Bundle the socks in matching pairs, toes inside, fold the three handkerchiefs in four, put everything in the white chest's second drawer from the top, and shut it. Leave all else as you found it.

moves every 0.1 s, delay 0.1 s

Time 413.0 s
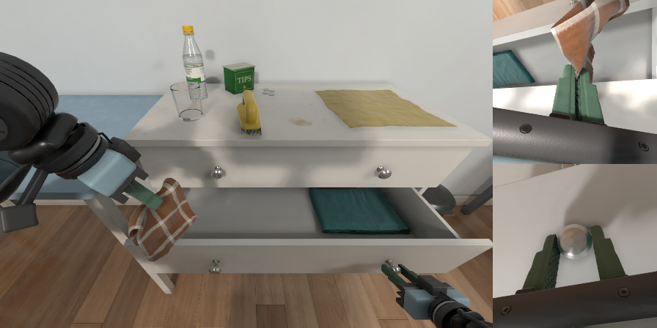C540 R600635300500556583400500500034e645557214 L460566303532593520418516555003e382557270 E500540

R501501482
R501501482
R502501482
R502501483
R502501483
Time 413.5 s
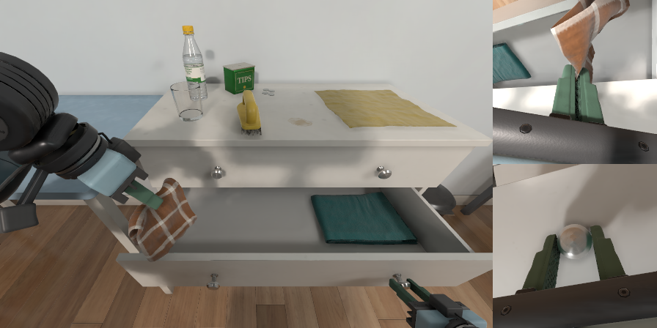C540 R600635291500556583400500500034e646552212 L460566303532593520418516555003e382557270 E500540

R502501482
R502501482499500500500
R502501486
hold
hold
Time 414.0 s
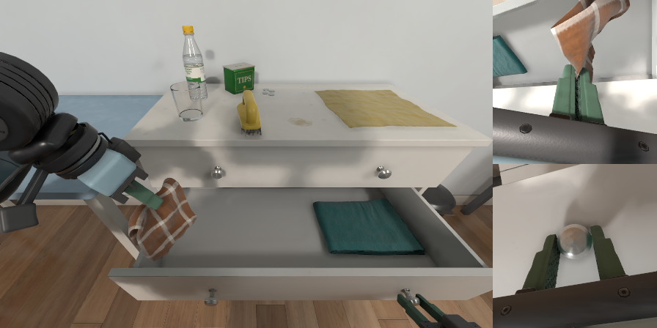C540 R600635283500556583400500500034e646549212 L460566303532593520418516555003e382557270 E500540

hold
R502501498
R502501496
R502501494
R502501493
R502501493
R502501493
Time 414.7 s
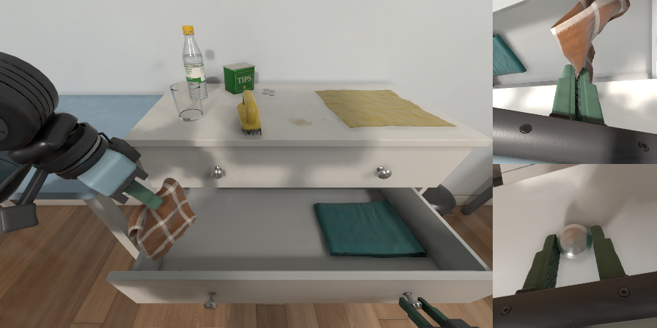C540 R600635282500556583400500500034e646548212 L460566303532593520418516555003e382557270 E500540

R502501493
R502501493
R502501492
R502501492
R502501493
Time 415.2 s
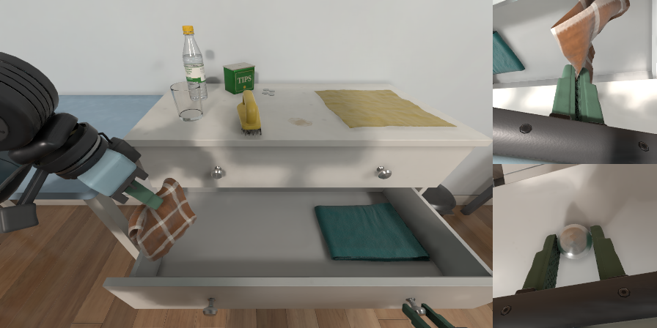C540 R600635279500556583400500500034e646547211 L460566303532593520418516555003e382557270 E500540

R502501494
R502500493
R502500493
R502500493
R502500493
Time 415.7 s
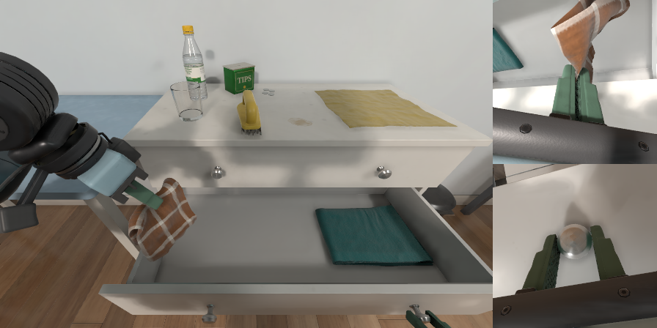C540 R600635275500556583400500500034e646546211 L460566303532593520418516555003e382557270 E500540

R502500493
R502500493
R502500494
hold
hold
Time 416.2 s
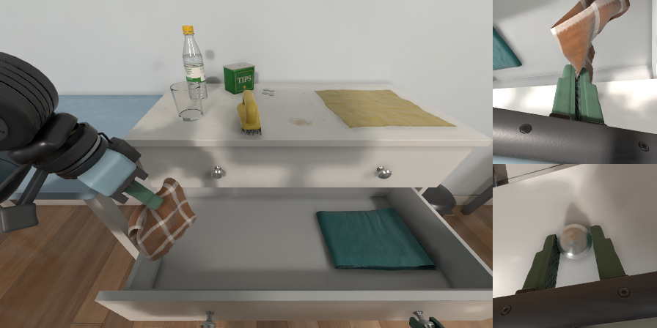C540 R600635272500556583400500500034e646545211 L460566303532593520418516555003e382557270 E500540

hold
L517506507500494498500
L533511515499488496500
L541514518499486495500
L540513517499486495500
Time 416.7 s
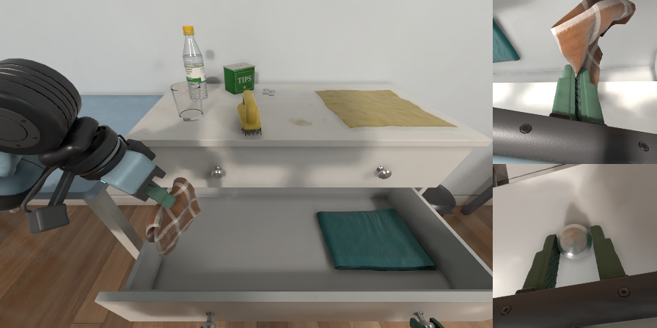C540 R600635272500556583400500500034e646545211 L467569306532592522414519547003e387559274 E500540

L540513517499486495500
L540513517500485495500
L539514517500485495500
L540514517499486495500
L540513517499486495500
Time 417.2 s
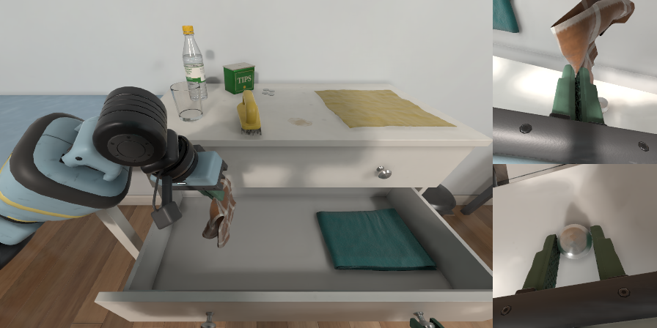C540 R600635272500556583400500500034e646545211 L488576315534590529407528523003e404564283 E500540

L538514516500487495500e532506509
L532521513500492495500e523510503
L526529510500497495500e515516498
L523533508500500495500
L523533508500500495500
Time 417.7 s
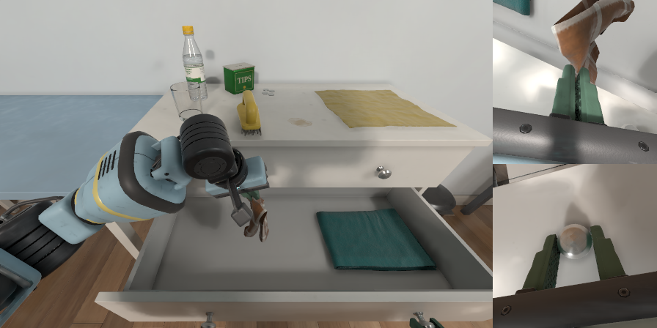C540 R600635272500556583400500500034e646545211 L507586323536587534407536506003e419570286 E500540

L524532508501500495500
L524532508501500495500
L524532508500500495500
L523532508500500495500
L524532508500500495500e515514494
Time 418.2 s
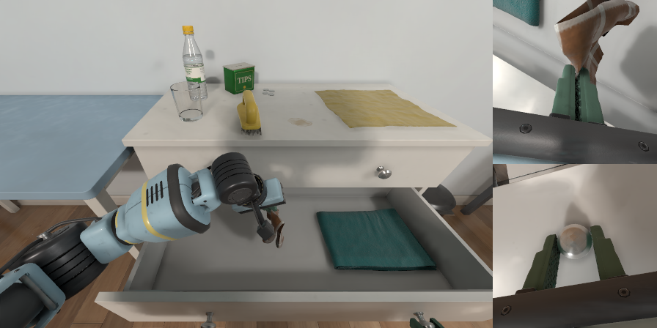C540 R600635272500556583400500500034e646545211 L520604327543584533410544506003e426580283 E500540

L522529507501500496500
L513518504
L504506501500500499500
L500500500
hold
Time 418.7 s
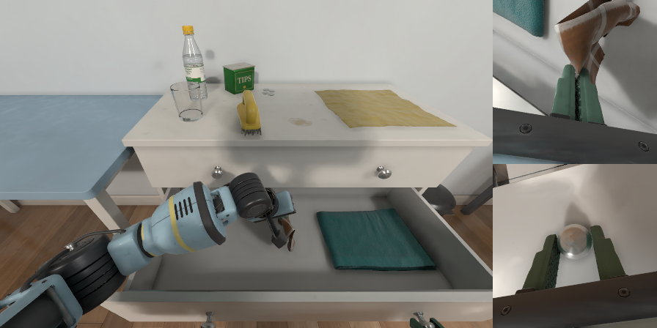C540 R600635272500556583400500500034e646545211 L528616330548581534413549506003e432585281 E500540

hold
hold
hold
hold
hold
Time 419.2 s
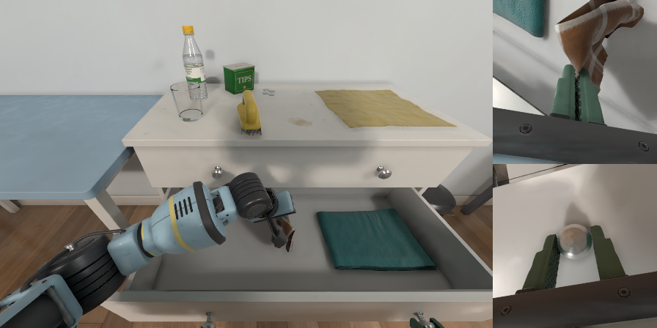C540 R600635272500556583400500500034e646545211 L528616330548581534413549506003e433585281 E500540

hold
hold
hold
hold
hold
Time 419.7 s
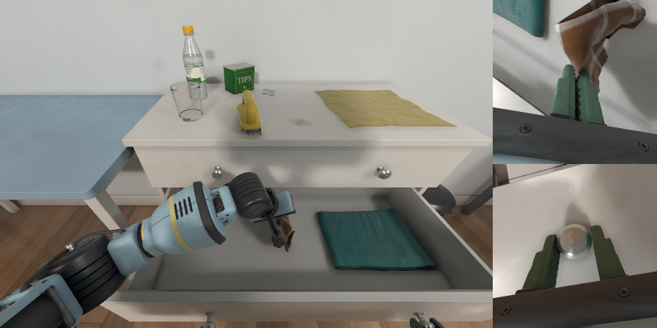C540 R600635272500556583400500500034e646545211 L528616330548581534413549506003e432585281 E500540

hold
hold
hold
hold
hold
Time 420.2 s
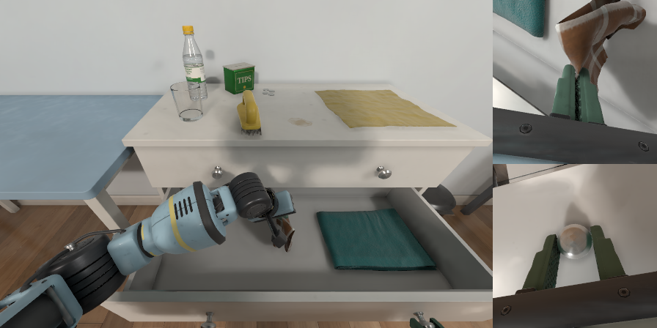C540 R600635272500556583400500500034e646545211 L528616330548581534413549506003e432585281 E500540

Le496492504
Le492482510
Le491475513
L500500500500500499500e492473512
Le493472512
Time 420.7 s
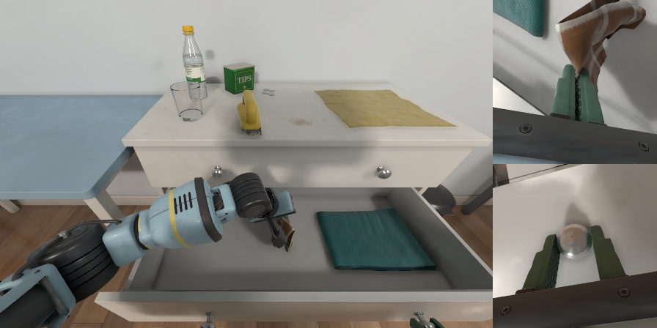C540 R600635272500556583400500500034e647544211 L528616330548581534413549506003e430579284 E500540

Le496471511
Le498471510
Le500471509
hold
hold
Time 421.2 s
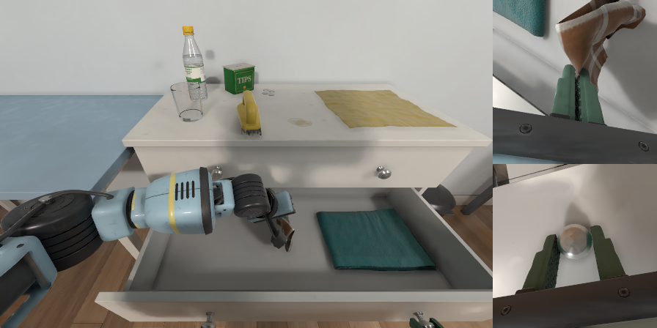C540 R600635272500557583400500500034e646545211 L528616330548581534413550506003e428564290 E500540

hold
hold
hold
hold
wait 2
L496503500500500498500
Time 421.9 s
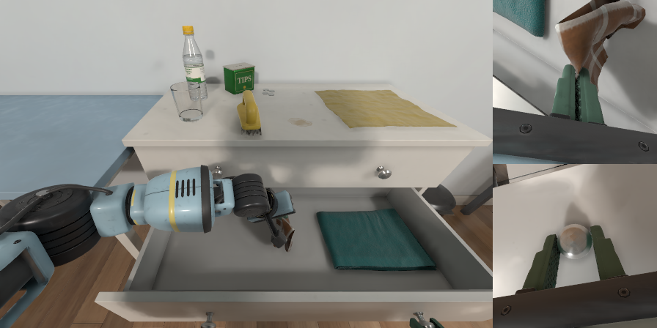C540 R600635272500556583400500500034e646545211 L528616330548581534413549506003e428563290 E500540

L491506499500500496500
L488507499500500494500
L490506499500500494500e483506495
L491508499500500495500
L491510499500500496500
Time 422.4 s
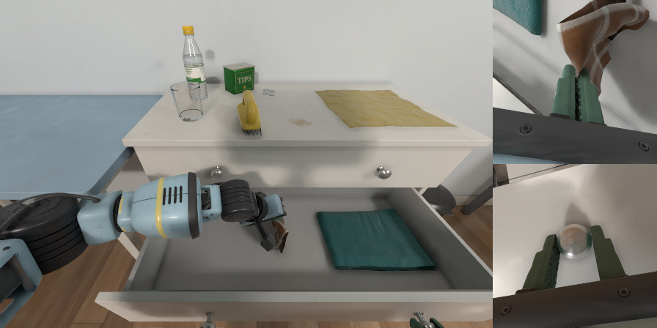C540 R600635272500556583400500500034e647545211 L524618330554577534417556506003e422566288 E500540

L491511500500500497500
L491510500500500497500
L492510500500500496500
L492510500500500496500
L492509500500500496500
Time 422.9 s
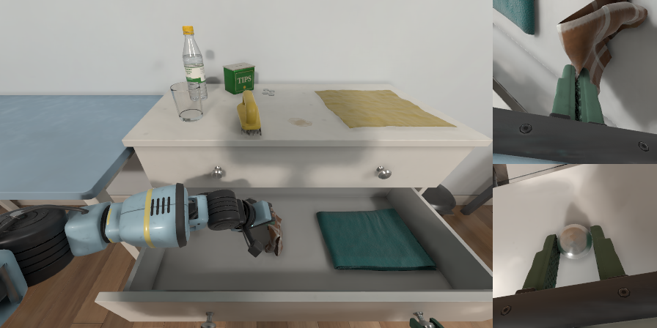C540 R600635272500556583400500500034e646545211 L519624330559573534421561506003e415570285 E500540

L491509500500500497500
L491509499500500497500
L490510499500500497500
L490509500500500497500
L490508500499500497500
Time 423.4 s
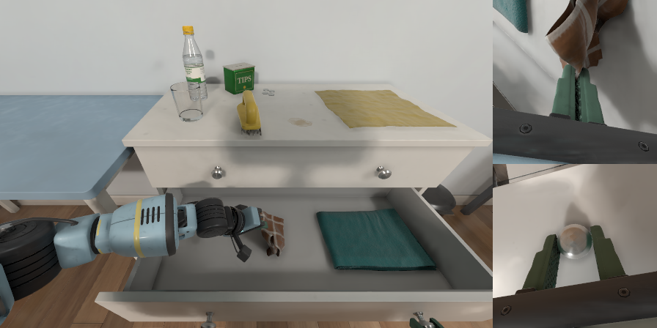C540 R600635272500556583400500500034e646545211 L514629330564569534425566506003e410574282 E500540

L490508500500500497500
L490508500500500497500e491502495
L490509500500500497500e491501496
L490508500500499497500e492502496
L494505499e495502497
